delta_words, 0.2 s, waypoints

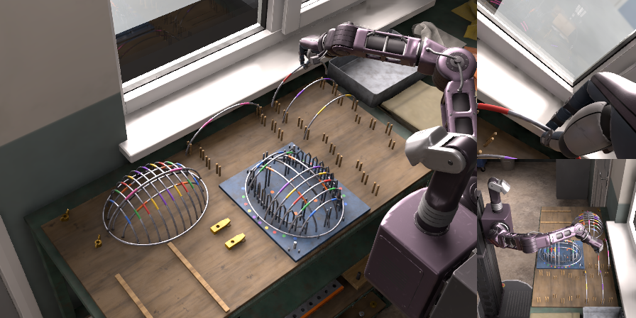R 212 1030 1327, -10 98 16, -52 -18 84, 0, tips 12 33 104, 14 45 106, 6 37 56, -8 34 50, -18 34 46. Base. Camera 1269, 2 73 68, 100 -3 0

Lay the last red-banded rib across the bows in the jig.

R left 16 down 1 near 66 tipnear 1 ccw 1 tipright 1t501508498i501493497m500500500r500500500l500500500 B500500500
